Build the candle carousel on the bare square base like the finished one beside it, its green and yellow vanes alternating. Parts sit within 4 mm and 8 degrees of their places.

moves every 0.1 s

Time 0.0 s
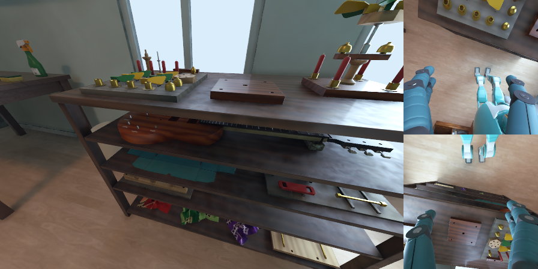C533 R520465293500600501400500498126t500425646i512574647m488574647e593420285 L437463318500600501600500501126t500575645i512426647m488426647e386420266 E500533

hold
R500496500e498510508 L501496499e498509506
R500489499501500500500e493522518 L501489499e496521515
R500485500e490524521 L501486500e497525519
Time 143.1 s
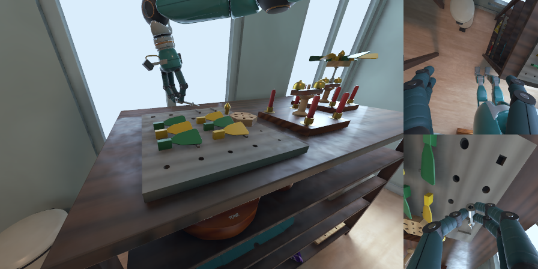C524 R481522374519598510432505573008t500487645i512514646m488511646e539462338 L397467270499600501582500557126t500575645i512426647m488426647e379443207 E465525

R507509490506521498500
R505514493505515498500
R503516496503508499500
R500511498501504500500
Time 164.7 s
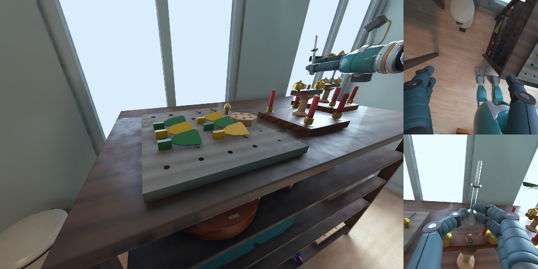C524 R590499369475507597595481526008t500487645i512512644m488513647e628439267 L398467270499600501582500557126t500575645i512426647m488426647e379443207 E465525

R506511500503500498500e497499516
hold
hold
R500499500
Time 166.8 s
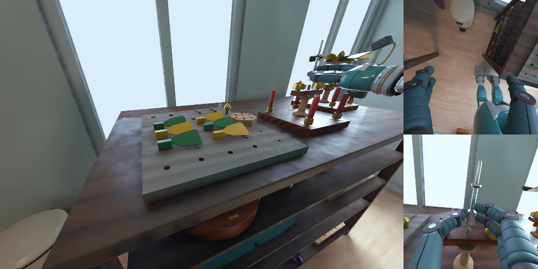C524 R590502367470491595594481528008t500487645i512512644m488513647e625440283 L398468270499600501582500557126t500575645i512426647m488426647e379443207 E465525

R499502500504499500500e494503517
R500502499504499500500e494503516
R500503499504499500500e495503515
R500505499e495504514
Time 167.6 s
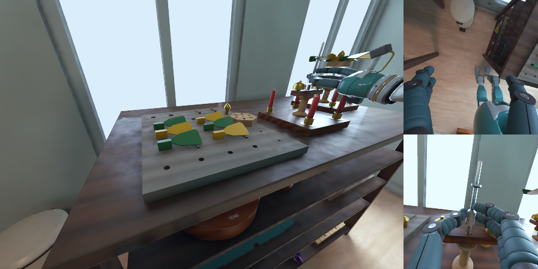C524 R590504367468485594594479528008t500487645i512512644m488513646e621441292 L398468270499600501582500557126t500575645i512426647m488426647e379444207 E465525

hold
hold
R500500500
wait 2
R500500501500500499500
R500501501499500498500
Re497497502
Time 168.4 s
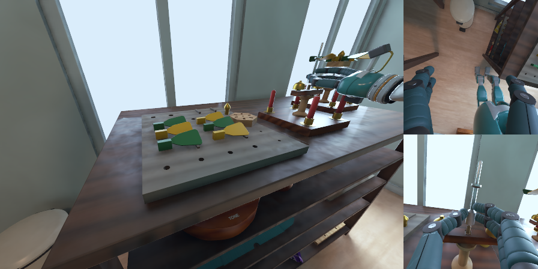C524 R590504367468487594593478528008t500487645i512512644m488513646e622441292 L398468270499600501582500557126t500575645i512426647m488426647e379443207 E465525

R500502500
R500503500
R500502500500500500500e497500507
R500503500e496500509
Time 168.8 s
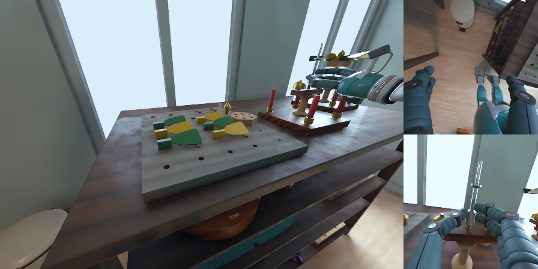C524 R590505367468487594593478529008t500487645i512512644m488513646e620441294 L398467270499600501582500557126t500575645i512426647m488426647e379443207 E465525

R500504500e496501508
R500505500e496503508
R500505500e497503507
R500502500
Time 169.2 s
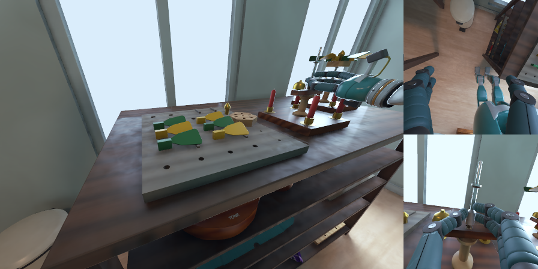C524 R590507367468487594593478529008t500487645i512512644m488513646e619442298 L398467270499600501582500557126t500575645i512426647m488426647e379443207 E465525

R500501500
hold
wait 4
R500502500t500508497i500499499m500489495
R500504500t500500499i500499500m500499500
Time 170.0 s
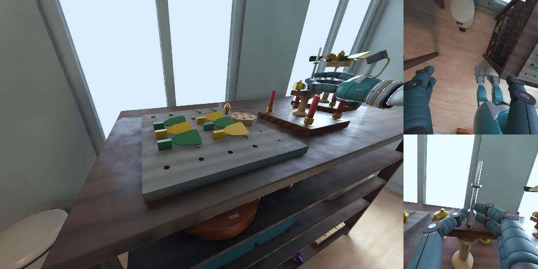C524 R590508367468487594593478529008t500487645i512512644m488513646e618442298 L398468270499600501582500557126t500575645i512426647m488426647e379443207 E465525

R500505500t500498500i500502500m500501500
R500503500t500497500i500503501m500503500
Rt500497500i500504501m500503500e497500504
Ri500502500
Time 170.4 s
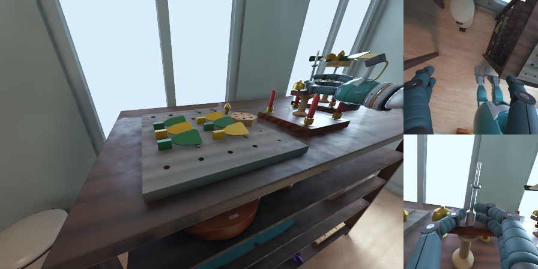C524 R590509367468487594593478529014t500484645i512514644m488516647e617443300 L398468270499600501582500557126t500575645i512426647m488426647e379444207 E465525

R500501500i500499500
Rt500498500i500501501m500502500
Ri500502502
Rt500498501i500504502
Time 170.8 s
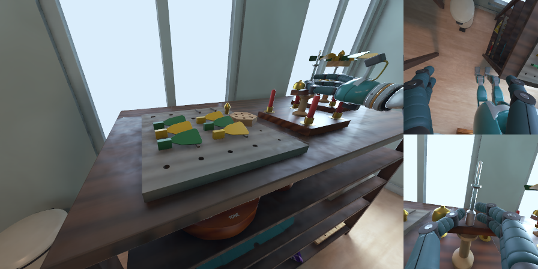C524 R590509367468487594593478529019t500481645i512517646m488518647e617443301 L397467270499600501582500557126t500575645i512426647m488426647e379443207 E465525

hold
Rm500501500
R501499497t500499500
R503498492
R505495486
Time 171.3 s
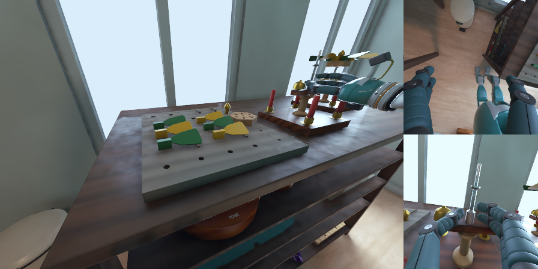C524 R591508365468487594593478529022t500480646i512518646m488519647e617442300 L397467270499600501582500557126t500575645i512426647m488426647e379443207 E465525

R506491482i500501500e501489492
R505478485
R502467491
R501469495
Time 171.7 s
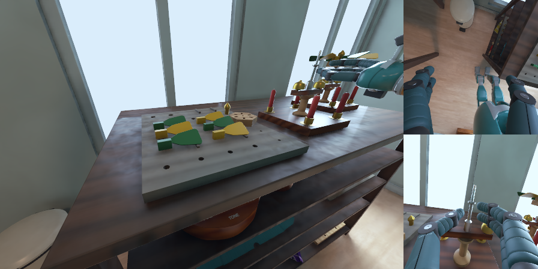C524 R593498359468487594593478528023t500480646i512519646m488519647e618434292 L397467270499600501582500557126t500575645i512426647m488426647e379443207 E465525

R501478497
R501489499
R500496500
hold
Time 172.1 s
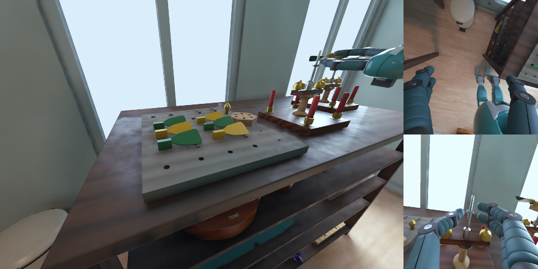C524 R593494359468487594593478529023t500480646i512519646m488519647e618429286 L398467270499600501582500557126t500575645i512426647m488426647e379443207 E465525

hold
R495497497502499502500t500496500i500504500m500504500
R489494494504498505500t500488500i500513500m500512500
R481491493505497509500t500480500i500521500m500520500
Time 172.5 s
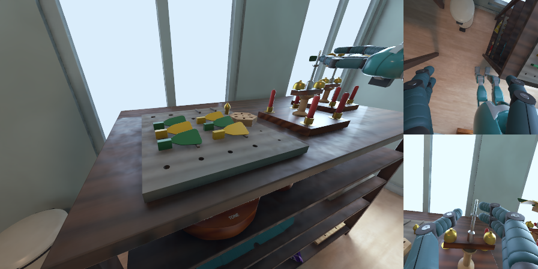C524 R590492357467482593594481530035t500473646i512525647m488525647e618429287 L397467270499600501582500557126t500575645i512426647m488426647e379443207 E465525

R474489495506496511500t500475500i500526500m500526500
R468489502504496513500t500475500i500525500m500526500
R465492511502497514500
R465496520499498513500m500510499
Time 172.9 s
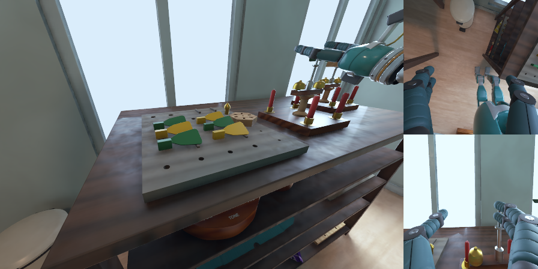C524 R576487360468471590594498533088t500447646i512552647m488552647e619434291 L397467270499600501582500557126t500575645i512426647m488426647e379443207 E465525

R468501525495499512500
R471504528492500512500
R474507529489501511500
R476509528487502511500
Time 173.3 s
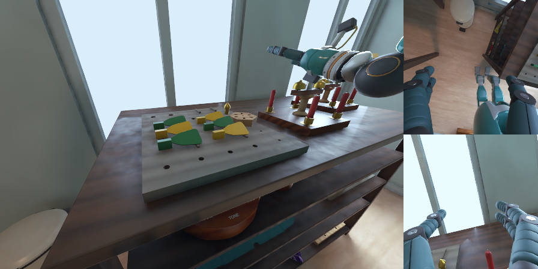C524 R564490372473478594593519532092t500445646i512553647m488554647e617439298 L397467270499600501582500557126t500575645i512426647m488426647e379443207 E465525

R477511526485503511500
R479512523484505510500
R481512521483506510500
R481513517482507511500
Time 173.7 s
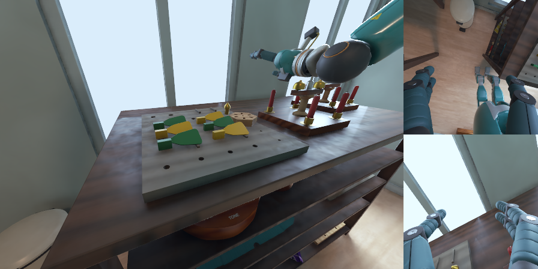C524 R555495382482497598590540517092t500445646i512554647m488554647e615443304 L397467270499600501582500557126t500575645i512426647m488426647e379443207 E465525

R482514513481508512500
R483515508480509512500
R485515504479511512500
R486514500480512511500
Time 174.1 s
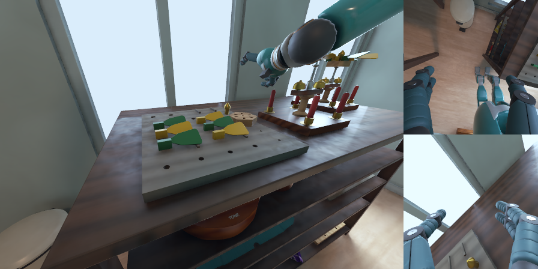C524 R548502385495524597582557490092t500445646i512554647m488554647e611445310 L397467270499600501582500557126t500575645i512426647m488426647e379443207 E465525

R487513497480513512500
R488513493480513512500
R489513490480514511500
R490512488481514511500
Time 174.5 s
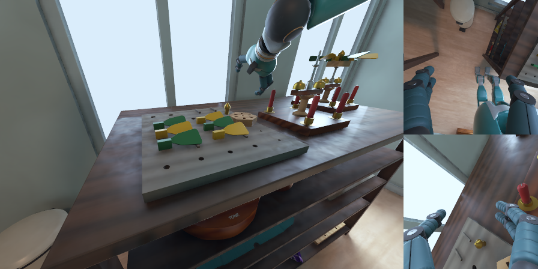C524 R543508382506551586566562458092t500445646i512554647m488554647e606447315 L398467270499600501582500557126t500575645i512426647m488426647e379443207 E465525

R490512487481514511500
R491511486481515510500e487497510
R492511484482515510500
R492509483482515510500
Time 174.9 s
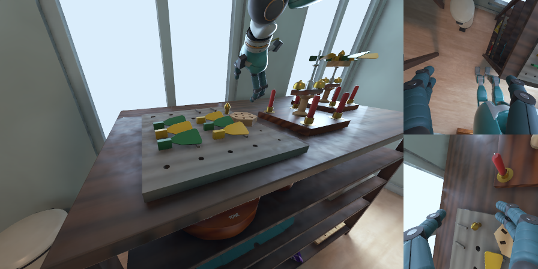C524 R539513375513573567544556430092t500445646i512554647m488554647e601446320 L397467270499600501582500557126t500575645i512426647m488426647e379443207 E465525

R494510483481515510500
R494509483481515510500
R495510484481515510500
R496510484481515510500
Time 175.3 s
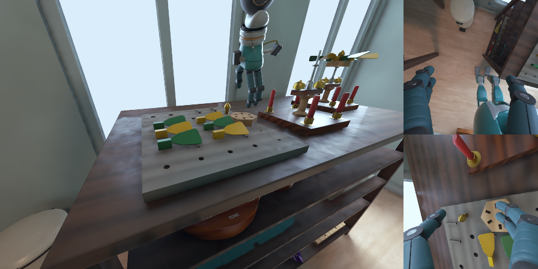C524 R537517368513591540518538409092t500445646i512554647m488554647e599446321 L397467270499600501582500557126t500575645i512426647m488426647e379443207 E465525

R496509485481515509500
R497509486480515509500
R498509488480514510500
R498509489483512509500
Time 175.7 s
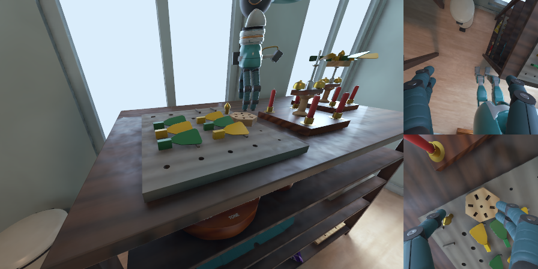C524 R535521361505599510494511401092t500445646i512554647m488554647e598446322 L397467270499600501582500557126t500575645i512426647m488426647e379443207 E465525

R498509490486509507500
R499512491492505504500
R499513494
R500508496
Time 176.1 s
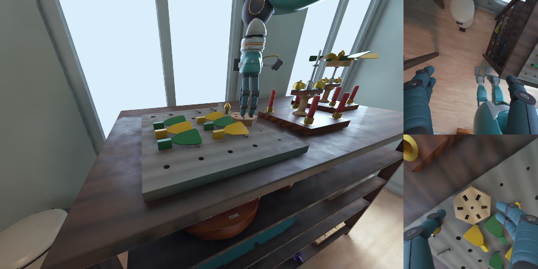C524 R535526358500600500487500401092t500445646i512554647m488554647e598448322 L397467270499600501582500557126t500575645i512426647m488426647e379443207 E465525

R500503498500500500500
hold
hold
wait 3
R499507500t500506500i500495500m500495500
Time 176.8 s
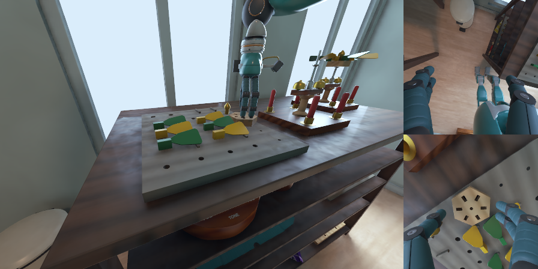C524 R535527357500600500487500401092t500445646i512554647m488554647e598448322 L397467270499600501582500557126t500575645i512426647m488426647e379443207 E465525

R499515500
R500517499i500495500m500495500
R500513500i500495500m500495500
R500507500i500495500m500495500
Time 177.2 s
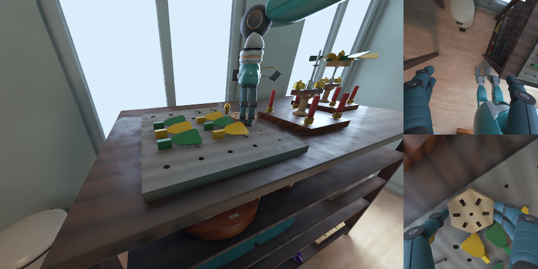C524 R534533357500600500487500401080t500451646i512548647m488548646e597449324 L397467270499600501582500557126t500575645i512426647m488426647e379443207 E465525

Ri500495500m500495500
Rt500502500i500495500m500495500
Rt500503500i500495500m500495500
Rt500504500i500495500m500495500
Rt500501500i500499500m500499500
Rt500506500i500496500m500496500
Rt500511500i500493500m500493500
Rt500512499i500492499m500492499
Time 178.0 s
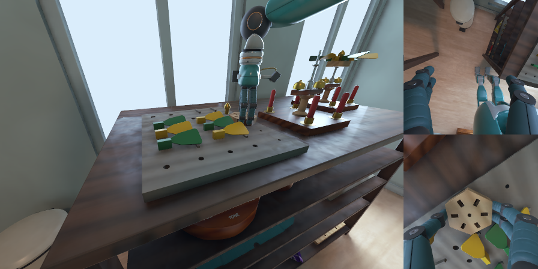C524 R535533357500600500487500401073t500453646i512543647m488543646e597450324 L397467270499600501582500557126t500575645i512426647m488426647e379443207 E465525

Rt500513499i500490499m500490499
R500498500
R500488500
R501476500
R506464502
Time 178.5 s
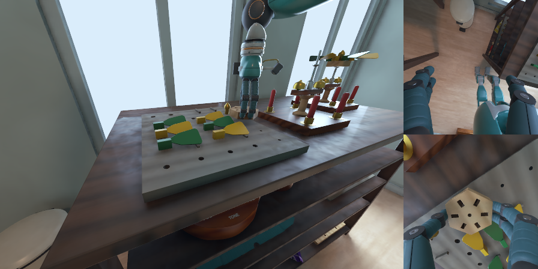C524 R535526357500600500487500401073t500453646i512543647m488543646e598448323 L397467270499600501582500557126t500575645i512426647m488426647e379443207 E465525

R511454504
R518451506499500500500
R524454508
R529457510
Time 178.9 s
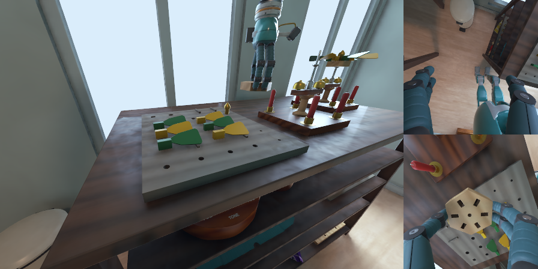C524 R544506360500600500487500401073t500453646i512543647m488543646e603444317 L397467270499600501582500557126t500575645i512426647m488426647e379443207 E465525

R532460510
R534461511
R535463512
R535463512
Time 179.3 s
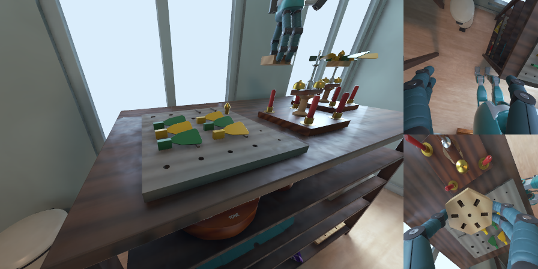C524 R559489365500600499487499401073t500453646i512543647m488543646e608442311 L397467270499600501582500557126t500575645i512426647m488426647e379443207 E465525

R536463512
R537465512
R536471512
R527487509
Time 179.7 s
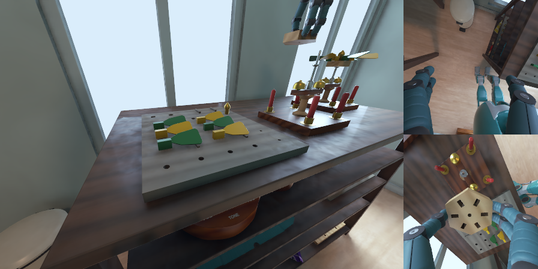C524 R574476370500600499486499401073t500453646i512543647m488543646e610441309 L397467270499600501582500557126t500575645i512426647m488426647e379443207 E465525

R516502506
R507506503
R502502501500500499500
hold
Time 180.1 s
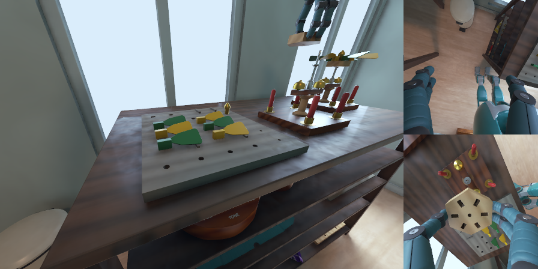C524 R577477371501600499486499401073t500453646i512543647m488543646e610441308 L397467270499600501582500557126t500575645i512426647m488426647e379443207 E465525

hold
hold
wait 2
R508501499
R518501499
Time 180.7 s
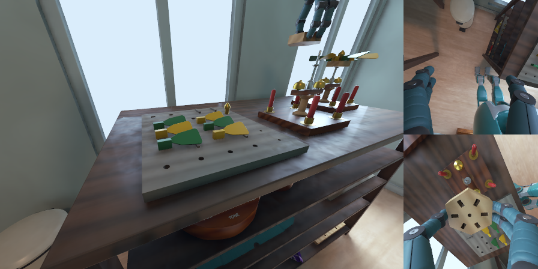C524 R578477371501600499487499401073t500453646i512543647m488543646e611441308 L397467270499600501582500557126t500575645i512426647m488426647e379443207 E465525

R527502498500501501500
R529503497501501501500
R523505498
R513505499
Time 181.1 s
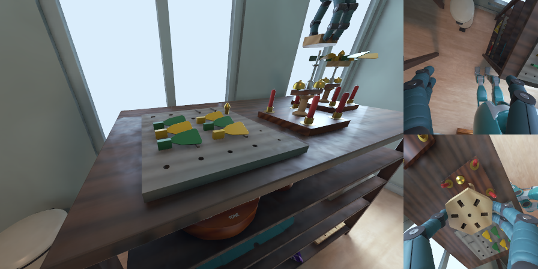C524 R589479370500600500486500401073t500453646i512543647m488543646e615440303 L398467270499600501582500557126t500575645i512426647m488426647e379443207 E465525

R505504500
R501503500
R500503499
R500503499
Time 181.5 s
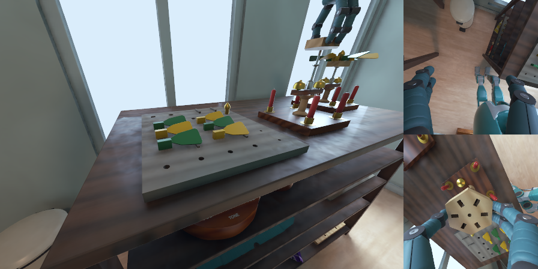C524 R591480370500600500486500401073t500453646i512543647m488543646e615440302 L397467270499600501582500557126t500575645i512426647m488426647e379443207 E465525

R500503500
R500504500
R500504500
R500504500
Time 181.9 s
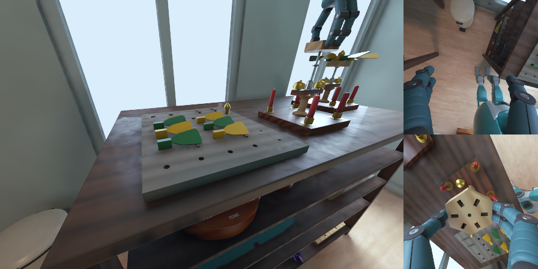C524 R591482370500600500486500401073t500453646i512543647m488543646e616440301 L397467270499600501582500557126t500575645i512426647m488426647e379443207 E465525

R500503500
hold
hold
hold
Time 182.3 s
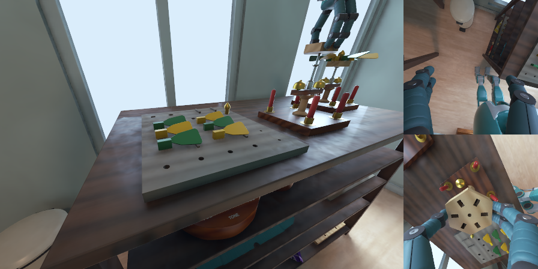C524 R591483370500600500486500401073t500453646i512543647m488543646e616440301 L397467270499600501582500557126t500575645i512426647m488426647e379443207 E465525

R500505500
R500511500
R500513500
R500512500
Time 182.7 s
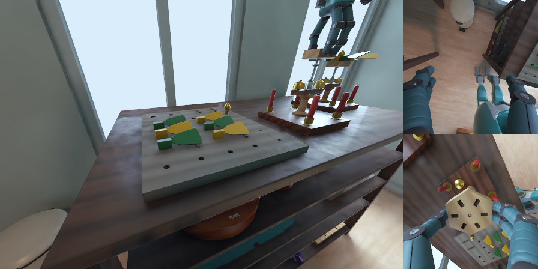C524 R591487370500600500486500401073t500453646i512543647m488543646e616440301 L397467270499600501582500557126t500575645i512426647m488426647e379443207 E465525

R500508500
R500503500
hold
hold
R500503500t500506500i500495500m500495500
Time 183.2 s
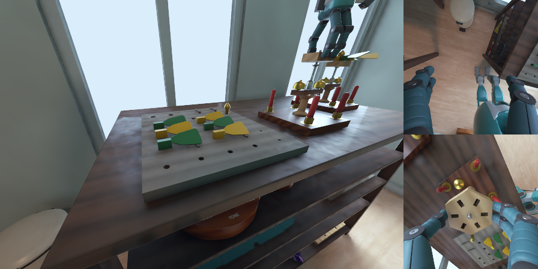C524 R591489370500600500486500401073t500453646i512543647m488543646e616440300 L397467270499600501582500557126t500575645i512426647m488426647e379443207 E465525

R500507500t500501500i500500501m500500501
Rt500498500i500502500m500502500
Rt500497500i500503500m500503500
Rt500496500i500503499m500503499
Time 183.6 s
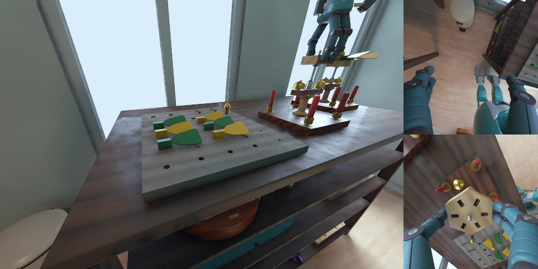C524 R591491370500600500486500401078t500450646i512545647m488546647e616440300 L397467270499600501582500557126t500575645i512426647m488426647e379443207 E465525

Rt500492500i500509500m500509500
Rt500495500
hold
hold
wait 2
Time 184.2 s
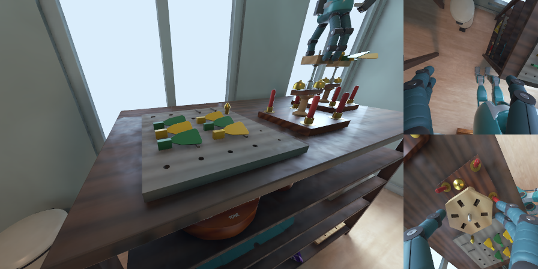C524 R591491370500600500486500401092t500445646i512554647m488554647e616440300 L397467270499600501582500557126t500575645i512426647m488426647e379443207 E465525

hold
R499490500t500503500i500499500m500499500
R496480501500502500500t500512500i500491500m500490500
R482481503500513500500t500513500i500489500m500488500
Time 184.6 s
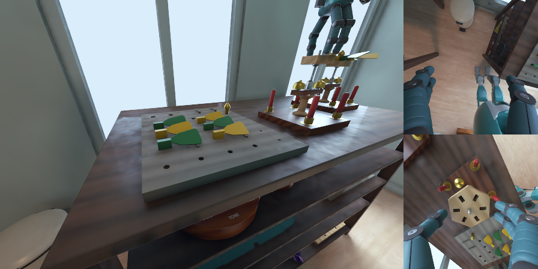C524 R589485370500600500482500402082t500451646i512550647m488550647e616440301 L397467270499600501582500557126t500575645i512426647m488426647e379443207 E465525

R467489505500526500500i500489500m500488500
R461501506500534500500i500489500m500488500
R462511506499537500500t500503500i500488500m500488500
R465515505499539500500t500503500i500488500m500488500
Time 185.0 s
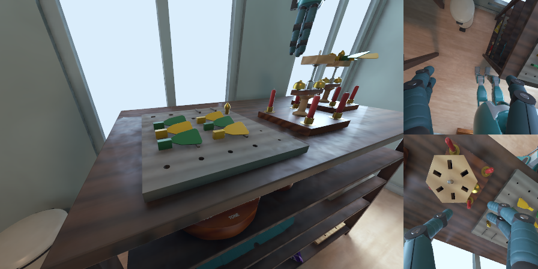C524 R573487373500600500437500423060t500458646i512536647m488535647e611441308 L397467270499600501582500557126t500575645i512426647m488426647e379443207 E465525

R467516505500539500500t500507500i500488500m500488500
R469516505500539500500t500511500i500495500m500495500
R469516505500539500500t500512500i500494500m500495500
R470516504500539500500t500501499i500497499
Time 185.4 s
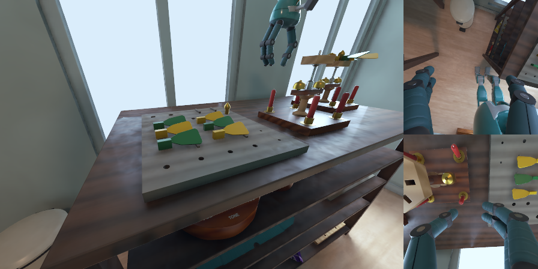C524 R559494375500600500405500470041t500469646i512528647m488527647e605443315 L397467270499600501582500557126t500575645i512426647m488426647e379443207 E465525

R471515504500539500500t500504499i500492499m500493499
R471515505500539500500t500501500i500499500m500499500e484503514
R471515505500539500500t500507499i500497499m500497499e483502514
R470515505500539500500t500502500i500501500m500502500
